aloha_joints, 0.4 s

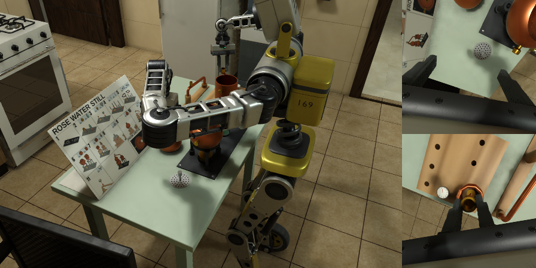R joints 85 80 -95 95 -78 84 -108, 372 -408 151, -14 22 -97, 85 53 0, 25. L joints 97 54 -92 119 -85 91 -17, 380 200 233, 0 0 -100, -99 -14 0, 110. Torso joints 458. Base. Camera -114 1033 945, 30 -72 -62, -92 -39 0
[1.694, 0.941, -1.612, 2.073, -1.480, 1.592, -0.303, 1.00, 1.483, 1.393, -1.663, 1.666, -1.353, 1.470, -1.891, 0.22, 0.458, 0.000, 0.000, 0.000]

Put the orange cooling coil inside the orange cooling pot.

[1.694, 0.941, -1.612, 2.073, -1.480, 1.592, -0.303, 1.00, 1.554, 1.409, -1.592, 1.684, -1.328, 1.606, -1.857, 0.12, 0.458, 0.000, 0.000, 0.000]
